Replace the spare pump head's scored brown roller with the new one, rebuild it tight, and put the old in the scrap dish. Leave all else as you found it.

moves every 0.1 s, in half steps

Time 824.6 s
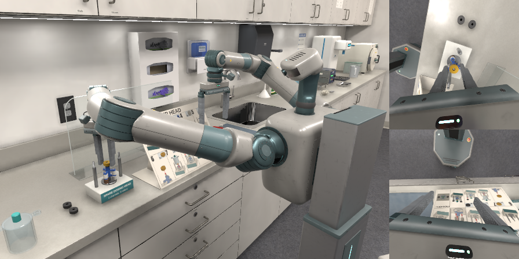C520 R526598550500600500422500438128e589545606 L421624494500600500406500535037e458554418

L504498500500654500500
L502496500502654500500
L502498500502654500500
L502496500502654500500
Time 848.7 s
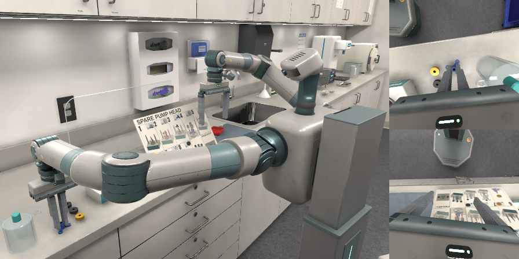C520 R526598550500600500422500438128e589546606 L398651439500600500433500425014e467578389

L504498500500500500513
hold
hold
hold
L504492498
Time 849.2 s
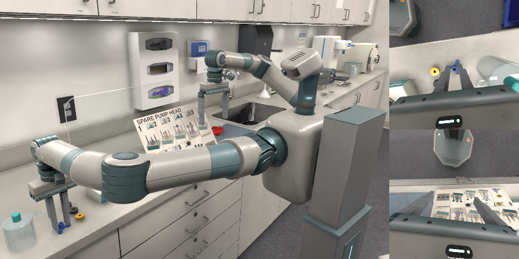C520 R526598550500600500422500438128e589546606 L398651439500600500433500425027e467578389

L504468498
L504438500
L506408506
L510394516500502500500
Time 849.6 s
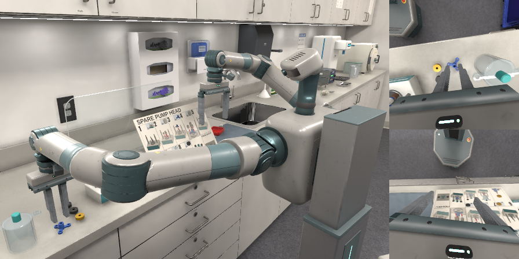C520 R526598550500600500422500438128e589546606 L398644440500600500433500425027e467577389

L519400534500516500500e488500516
L529412551500532500500e491468522
L538420571500550500500e495428530
L549418597500564500500e497402542
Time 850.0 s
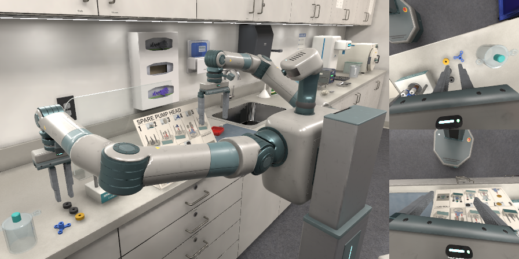C520 R526598550500600500422500438128e589545606 L401628448500600499422499438027e466574392

L557416617502572500500e495392554
L563416630502578500500
L566416634502580500500
L566416636502580500500
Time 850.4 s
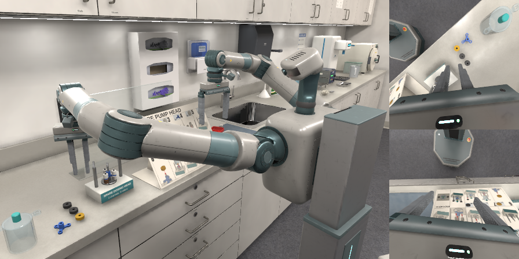C520 R526598550500600500422500438128e589545606 L409617464499600499405499469027e465557401

L564426630502578498500
L559450622502574498500
L551482601502564498500
L534516567502542500500
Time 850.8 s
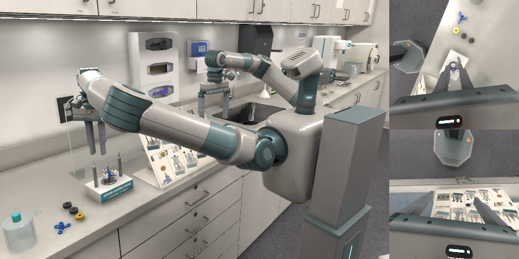C520 R526598550500600500422500438128e589545606 L419608485500600499401500513027e465545413

L519532536
L510528512
hold
hold
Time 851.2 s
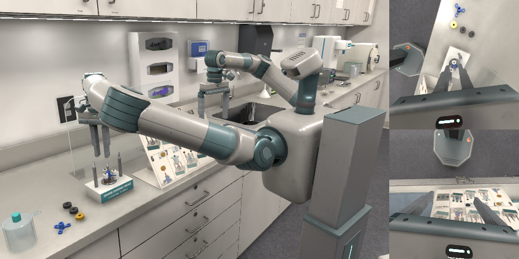C520 R526598550500600500422500438128e589545606 L420612488500600500402500519027e463546414

hold
L504498502
hold
L502508500
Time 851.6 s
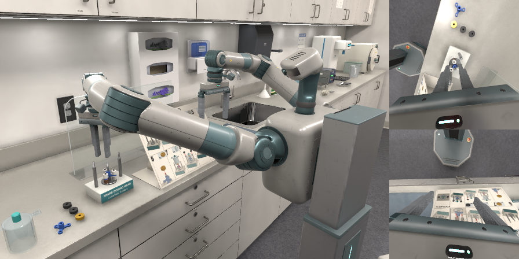C520 R526598550500600500422500438128e589545606 L420612488500600500402500519027e463546414

L502528500
L502554500500500498500
L502578500
L502590498
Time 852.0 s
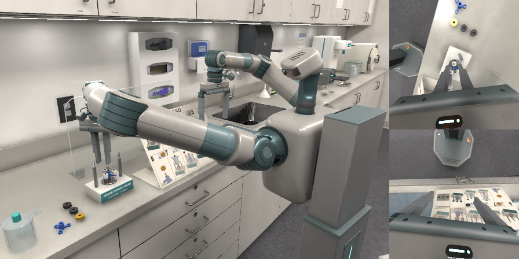C520 R526598550500600500422500438128e589545606 L420619489500600500402500519027e462549414

L502590498
L504576498
L504554500
L504532500
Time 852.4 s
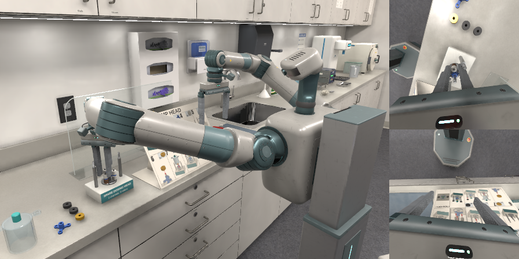C520 R526598550500600500422500438128e589545606 L420632488501600500402501519027e460554414

L504516500
L504506500500500502484
hold
hold
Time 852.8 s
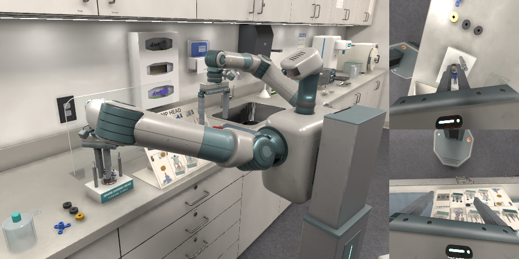C520 R526598550500600500422500438128e589545606 L420635488500600500402500519016e460555414

hold
hold
L502498498500500500493
hold
hold
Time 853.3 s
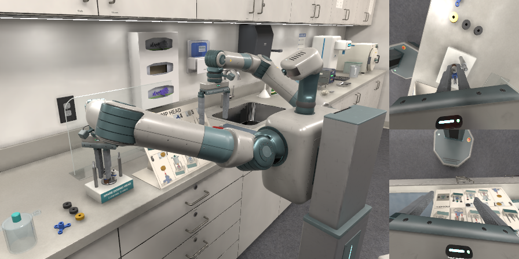C520 R526598550500600500422500438128e589545606 L420635488500600500402500519016e460555414

hold
L504466500
L504436500
L504404500
